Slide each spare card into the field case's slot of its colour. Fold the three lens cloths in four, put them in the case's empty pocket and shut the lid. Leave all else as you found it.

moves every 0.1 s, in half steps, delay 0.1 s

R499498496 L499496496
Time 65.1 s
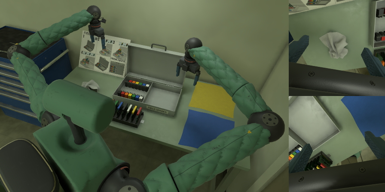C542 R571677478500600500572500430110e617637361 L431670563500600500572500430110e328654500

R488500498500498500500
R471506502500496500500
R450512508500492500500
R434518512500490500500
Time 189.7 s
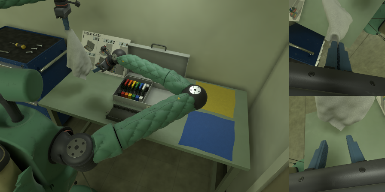C542 R432687515425561527534500594039e565652414 L396629533499600500496500400002e278596492

R494494498 L499498497500460500500
R494494498 L499496497500462500500
R494494498 L499496497500460500500e512488496
R494494498 L499498497502460501500
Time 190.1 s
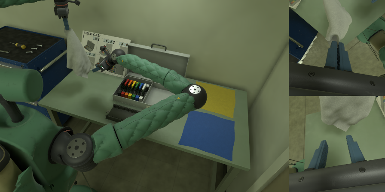C542 R431686515425561527534500594039e565652414 L396629533499600499524499403002e279593489

R492492497 L499498497502460501500
L499496496500460500500e514486497
R494494498501500503500 L499496497501460498500
R494494498 L499498497501460498500
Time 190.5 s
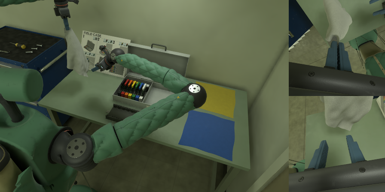C542 R430685515425561527534500594039e565651415 L396629533499600499551500414002e279589486

R493494495 L499498497500462500500e515488495
R492494497 L499496497500460500500e515500505
R494494498 L499496497500460500500e510514519
R494494498 L498498499500460500500
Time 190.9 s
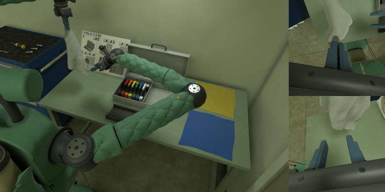C542 R429684515425560527534500594039e564651416 L396629533500600500573500431002e279587484

R494492498 L498498499500460500500
R494494498 L499496496500460500500
R495492496 L500496494500460500500e509508516
R495494496501498503500 L499496496500460500500
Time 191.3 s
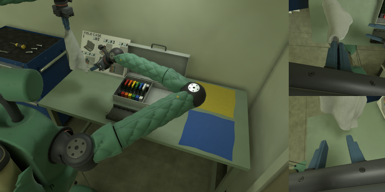C542 R428684515425560527534500594039e564650416 L396629533500600499589500455002e280587484

R494494498 L498500499500460500500
R494496500 L498498499500460500500
R494492498 L499498497500460500500e512502508
R495494496 L499496496500460500500e507518522
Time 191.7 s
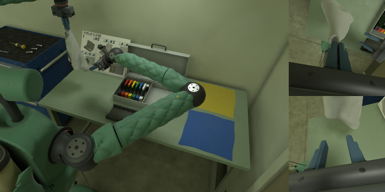C542 R427683515424559527533500594039e564651417 L396629534500600499598500481002e280587484

R494494498 L499496497500460500500
R494494500 L498498499500460500500
R494492498 L499496497500460500500
R495492496501500503500 L499496496500462500500e511504510
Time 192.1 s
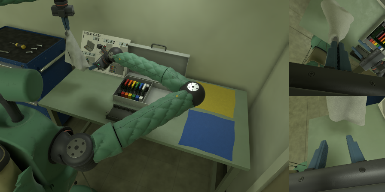C542 R426682515424559527533500594039e563650417 L396629534500600499599500510002e279587484

R495492496 L501496496502460501500e507514522
R494494498 L501498498502460501500
R494494500 L498500499500462500500
R494496498 L497498497501462498500
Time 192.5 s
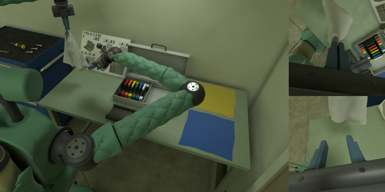C542 R425681515423558527533500594039e563650418 L396629534500600500593500538002e279588485

R493494495 L499496496501460498500e510510514
R493492495 L499496496500460500500
R494494498 L498498499500464500500
R496494499 L501496498500470500500
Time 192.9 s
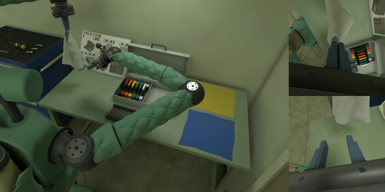C542 R424681515423558527533500594039e563650418 L396629533500600500578500562002e279588485

R497494497502500501500 L499498496500476500500
R497494497 L499496496500482500500
L499496497
hold
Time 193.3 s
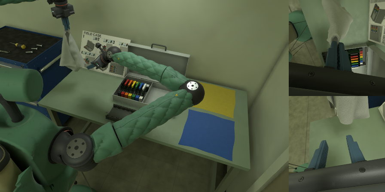C542 R424680515423557527533499594039e563649418 L396629533501600499568500574002e279586483

hold
hold
L499496497500498500500
hold
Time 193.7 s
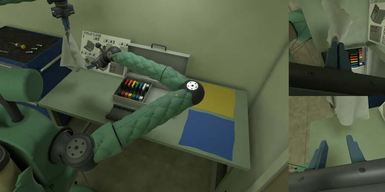C542 R424680515423557527533499594039e562649418 L396629533501600499568500574002e279586483

hold
hold
hold
hold
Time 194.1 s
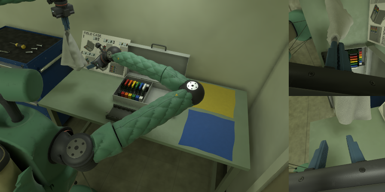C542 R424680515423557527533499594039e562649418 L396629533501600499567500574002e279586483

hold
hold
hold
hold
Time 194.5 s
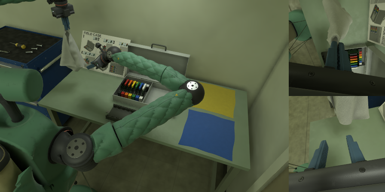C542 R424680515423557527533499594039e562649418 L396629533501600499567500574002e279586483

hold
hold
hold
hold
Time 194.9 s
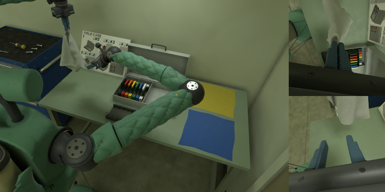C542 R424680515423557527533499594039e562649418 L396629533501600499567500574002e279586483

hold
hold
hold
hold
